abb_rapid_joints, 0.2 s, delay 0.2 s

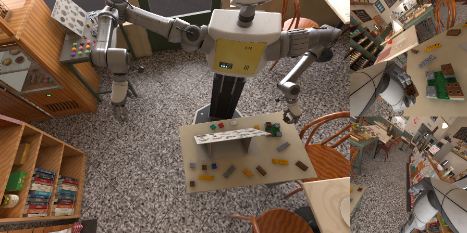R joints 62 112 -55 112 -83 56 -157, 502 -439 556, 0 0 -100, 100 0 0, 104, tips 9 -10 133, 25 112 135, 6 113 135, -11 113 131. L joints -55 47 -26 125 -37 -55 103, 138 420 91, -1 0 -100, -73 -68 0, 26, tips 15 -29 134, 26 -71 135, 6 -71 135, -11 -47 60. Torso joints 871. Base. Camera 834 -46 1268, -42 -21 -88, -26 96 -11
T_ROB_R: MoveAbsJ [62.3,111.9,-54.8,112.1,-82.6,55.8,-156.5], vmax, fine, tool0;
T_ROB_R: g_MoveTo 103.7;
T_ROB_R: Set_thumb [8.8,-10.0,133.1];
T_ROB_R: Set_index [24.9,112.3,134.9];
T_ROB_R: Set_middle [6.5,112.7,135.3];
T_ROB_R: Set_ring [-11.4,113.1,131.3];
T_ROB_L: MoveAbsJ [-55.4,46.7,-26.2,125.2,-37.0,-54.8,103.2], vmax, fine, tool0;
T_ROB_L: g_MoveTo 25.5;
T_ROB_L: Set_thumb [15.1,-29.0,133.6];
T_ROB_L: Set_index [25.6,-70.8,135.2];
T_ROB_L: Set_middle [6.4,-70.7,135.0];
T_ROB_L: Set_ring [-10.8,-47.1,60.1];
Set_torso [870.6];
Set_base [0.0,0.0,0.0];

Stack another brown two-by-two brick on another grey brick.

T_ROB_R: Set_middle [6.5,112.7,135.4];
T_ROB_L: MoveAbsJ [-55.5,53.4,-27.9,125.9,-40.0,-46.3,99.2], vmax, fine, tool0;
T_ROB_L: g_MoveTo 10.7;
T_ROB_L: Set_thumb [17.1,-61.0,121.6];
T_ROB_L: Set_index [23.4,-54.9,129.8];
T_ROB_L: Set_middle [5.8,-55.0,128.2];
T_ROB_L: Set_ring [-10.7,-46.4,60.5];
